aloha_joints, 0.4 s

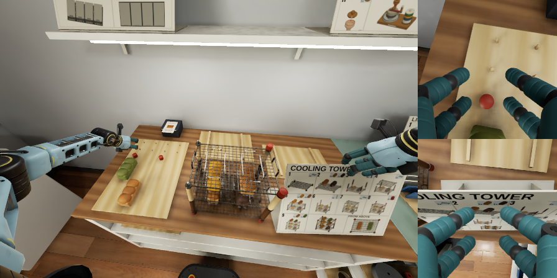R joints 126 92 -112 116 -90 90 -71, 424 -410 1163, 24 2 -97, 9 -100 0, 26, tips 18 -21 131, 19 21 131, -19 21 131, -19 -22 131. L joints 79 60 -107 62 -95 29 -70, 627 502 946, 56 10 -82, 17 -99 0, 37, tips 18 27 131, 19 -26 131, -19 -26 131, -19 27 131. Torso joints 813. Base. Head 6 44. Camera 135 9 1517, 71 8 -70, 10 -99 0
[1.371, 1.042, -1.875, 1.082, -1.653, 0.511, -1.220, 0.33, 0.018, 0.027, 0.131, 0.019, -0.026, 0.131, -0.019, -0.026, 0.131, -0.019, 0.027, 0.131, 2.207, 1.614, -1.949, 2.026, -1.564, 1.579, -1.245, 0.23, 0.018, -0.021, 0.131, 0.019, 0.021, 0.131, -0.019, 0.021, 0.131, -0.019, -0.022, 0.131, 0.813, 0.000, 0.000, 0.000, 0.105, 0.766]

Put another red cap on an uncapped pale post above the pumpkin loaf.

[1.273, 0.971, -1.861, 0.969, -1.591, 0.436, -1.278, 0.33, 0.018, 0.027, 0.131, 0.019, -0.027, 0.131, -0.019, -0.026, 0.131, -0.019, 0.027, 0.131, 2.207, 1.613, -1.949, 2.025, -1.563, 1.579, -1.245, 0.23, 0.018, -0.021, 0.131, 0.019, 0.021, 0.131, -0.019, 0.021, 0.131, -0.019, -0.022, 0.131, 0.813, 0.000, 0.000, 0.000, 0.104, 0.766]
